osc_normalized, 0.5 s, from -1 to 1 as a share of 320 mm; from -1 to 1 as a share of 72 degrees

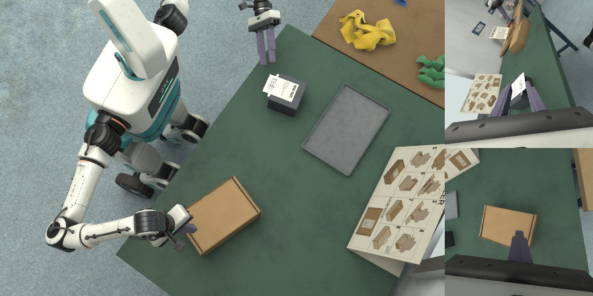R 416 -371 973, 30 23 -92, -42 -84 -35, 0. L 398 302 919, 47 -81 -35, -64 -4 -77, 38. Base. Camera 605 -524 2346, -14 30 -94, 91 41 -1

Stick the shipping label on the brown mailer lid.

[0.022, -0.099, -0.037, 0.030, 0.009, -0.029, 1.00, 0.059, -0.023, -0.088, -0.001, -0.054, -0.028, 0.40, 0.000, 0.000, 0.000]
